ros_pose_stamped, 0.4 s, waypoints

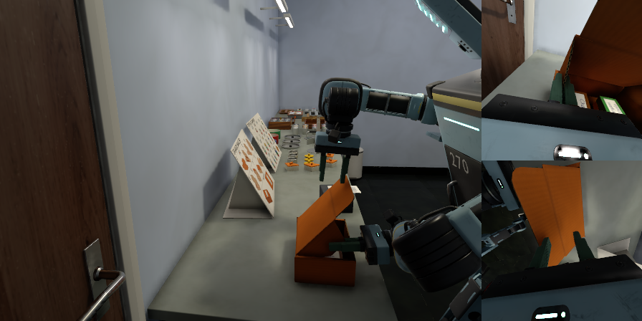R 435 -27 249, 9 -2 -100, 100 -3 9, 44. L 441 91 108, 99 -4 -10, -3 -100 2, 2. Base. Camera 558 873 552, 14 -95 -27, -99 -13 -4
right_pose: {position: {x: 0.4348, y: -0.0273, z: 0.2488}, orientation: {x: 0.718, y: 0.695, z: 0.025, w: 0.037}}
right_gripper: {position: 0.0444}
left_pose: {position: {x: 0.4409, y: 0.0913, z: 0.1081}, orientation: {x: 0.743, y: -0.005, z: 0.669, w: 0.019}}
left_gripper: {position: 0.0024}
base: {forward: 0.0000, left: 0.0000, turn_left: 0.000}

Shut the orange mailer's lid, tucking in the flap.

right_pose: {position: {x: 0.4170, y: -0.0272, z: 0.2317}, orientation: {x: 0.719, y: 0.694, z: 0.026, w: 0.037}}
left_pose: {position: {x: 0.4405, y: 0.0919, z: 0.1047}, orientation: {x: 0.749, y: -0.005, z: 0.663, w: 0.016}}
left_gripper: {position: 0.0000}
base: {forward: 0.0000, left: -0.0001, turn_left: 0.000}
